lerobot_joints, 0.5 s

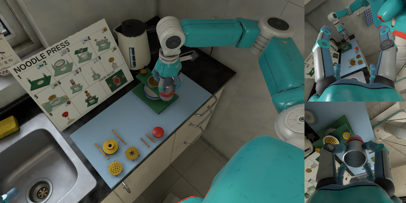R joints 56 71 -46 112 88 -98 -52, 421 -335 200, 0 -1 -100, -22 98 -1, 45, tips 0 -29 123, 29 0 123, 0 29 122, -29 0 123. L joints 28 42 0 109 -51 85 -120, 365 188 342, -22 -97 -14, -93 16 34, 126, tips 0 73 123, 73 0 123, 0 -73 123, -73 0 123. Torso joints 495. Base. Camera 158 40 771, 37 -41 -83, -76 -65 -1
{"right_j1.pos": 55.9, "right_j2.pos": 71.0, "right_j3.pos": -45.9, "right_j4.pos": 111.9, "right_j5.pos": 87.6, "right_j6.pos": -97.6, "right_j7.pos": -51.7, "right_grip.pos": 35, "right_thumb_x.pos": 0.0, "right_thumb_y.pos": -29.2, "right_thumb_z.pos": 122.6, "right_index_x.pos": 28.9, "right_index_y.pos": 0.0, "right_index_z.pos": 122.6, "right_middle_x.pos": 0.0, "right_middle_y.pos": 29.0, "right_middle_z.pos": 122.4, "right_ring_x.pos": -29.2, "right_ring_y.pos": 0.0, "right_ring_z.pos": 122.6, "left_j1.pos": 27.8, "left_j2.pos": 41.9, "left_j3.pos": -0.1, "left_j4.pos": 109.3, "left_j5.pos": -51.4, "left_j6.pos": 84.7, "left_j7.pos": -120.0, "left_grip.pos": 100, "left_thumb_x.pos": 0.0, "left_thumb_y.pos": 72.7, "left_thumb_z.pos": 123.1, "left_index_x.pos": 72.8, "left_index_y.pos": 0.0, "left_index_z.pos": 123.1, "left_middle_x.pos": 0.0, "left_middle_y.pos": -72.8, "left_middle_z.pos": 123.1, "left_ring_x.pos": -72.8, "left_ring_y.pos": 0.0, "left_ring_z.pos": 123.1, "t1.pos": 495.4, "forward.pos": 0.0, "left.pos": 0.0, "turn_left.pos": 0.0}

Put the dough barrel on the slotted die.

{"right_j1.pos": 62.5, "right_j2.pos": 66.4, "right_j3.pos": -47.5, "right_j4.pos": 93.7, "right_j5.pos": 86.4, "right_j6.pos": -100.7, "right_j7.pos": -122.6, "right_grip.pos": 24, "right_thumb_x.pos": 0.0, "right_thumb_y.pos": -6.3, "right_thumb_z.pos": 112.1, "right_index_x.pos": -2.2, "right_index_y.pos": 0.0, "right_index_z.pos": 106.2, "right_middle_x.pos": 0.0, "right_middle_y.pos": -2.2, "right_middle_z.pos": 106.0, "right_ring_x.pos": 1.8, "right_ring_y.pos": 0.0, "right_ring_z.pos": 106.3, "left_j1.pos": 27.8, "left_j2.pos": 41.9, "left_j3.pos": -0.1, "left_j4.pos": 109.3, "left_j5.pos": -51.4, "left_j6.pos": 84.7, "left_j7.pos": -120.0, "left_grip.pos": 100, "left_thumb_x.pos": 0.0, "left_thumb_y.pos": 72.7, "left_thumb_z.pos": 123.1, "left_index_x.pos": 72.8, "left_index_y.pos": 0.0, "left_index_z.pos": 123.1, "left_middle_x.pos": 0.0, "left_middle_y.pos": -72.8, "left_middle_z.pos": 123.1, "left_ring_x.pos": -72.8, "left_ring_y.pos": 0.0, "left_ring_z.pos": 123.1, "t1.pos": 495.4, "forward.pos": 0.0, "left.pos": 0.0, "turn_left.pos": 0.0}
